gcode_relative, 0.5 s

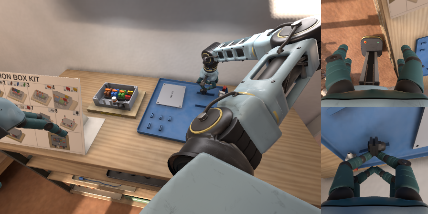R 200 -742 78, -1 -34 -94, 100 -1 0, 9, tips 18 -12 129, 19 13 129, -19 5 126, -19 -4 126. L 408 -53 266, 0 0 -100, 0 -100 0, 112, tips 19 66 131, 19 -66 131, -19 -66 131, -19 66 131. Base. Head -59 45. Camera 94 -73 543, 36 -60 -71, -86 -51 0

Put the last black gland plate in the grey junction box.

T1 G91 G1 X95.3 Y75.4 Z34.1 A5.3 B1.5 C23.8 S0.0
